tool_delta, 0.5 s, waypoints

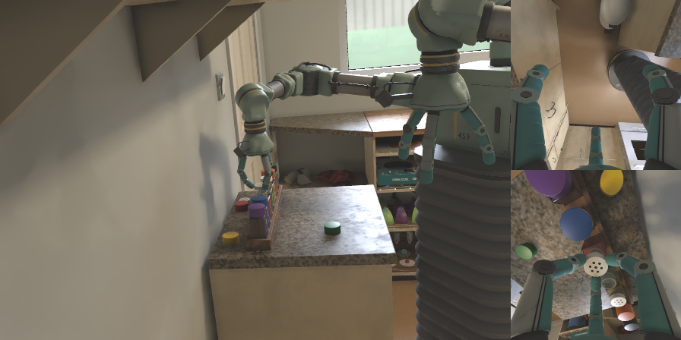R -27 433 1344, 0 100 0, -47 0 88, 35, tips 0 -25 146, 22 12 146, -22 13 146. L 288 251 809, 0 100 0, -47 0 88, 142, tips 0 82 147, 71 -41 147, -71 -41 147. Base. Camera 568, -3 28 96, 100 10 0

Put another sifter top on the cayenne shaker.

R500500507500500500485t500503499i497498499m504498499 L500500500 B500500500
